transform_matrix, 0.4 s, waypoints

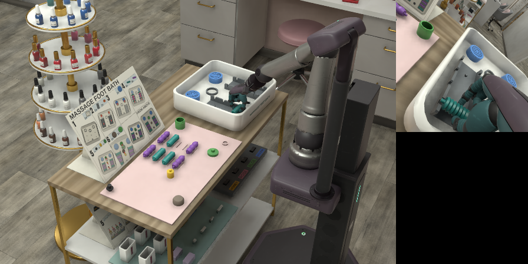R 444 -154 69, -1 -1 -100, 100 -7 -1, 11, tips 16 29 124, 15 65 125, 6 45 63, -10 43 56, -22 42 51. Base. Camera -449 1700 1474, 41 -69 -60, -86 -51 0
matrix: 0.071 0.997 -0.008 0.444 0.997 -0.071 -0.013 -0.154 -0.013 -0.007 -1.000 0.069; gripper: 0.011; thumb: 0.016 0.029 0.124; index: 0.015 0.065 0.125; middle: 0.006 0.045 0.063; ring: -0.010 0.043 0.056; little: -0.022 0.042 0.051
base: 0.000 0.000 0.000

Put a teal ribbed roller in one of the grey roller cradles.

matrix: 0.072 0.997 -0.007 0.444 0.997 -0.072 -0.013 -0.154 -0.013 -0.006 -1.000 0.056; gripper: 0.000; thumb: 0.017 0.040 0.121; index: 0.017 0.054 0.122
